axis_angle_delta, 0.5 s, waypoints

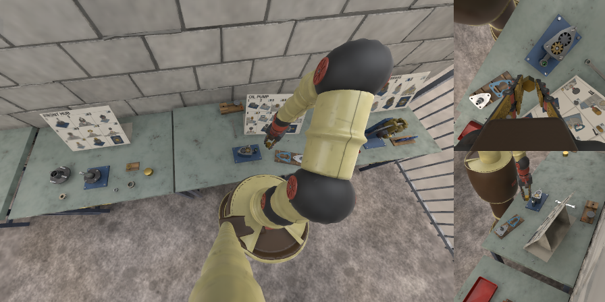R 397 -127 167, -1 -1 -100, 74 68 -1, 28. Base. Camera 33 183 1027, 37 -5 -93, -12 -99 0

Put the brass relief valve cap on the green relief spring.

position: 1.4 6.0 -3.6; rotation: 0.03 0.00 1.00 23.5; gripper: 1.9
base: 0.0 0.0 0.0
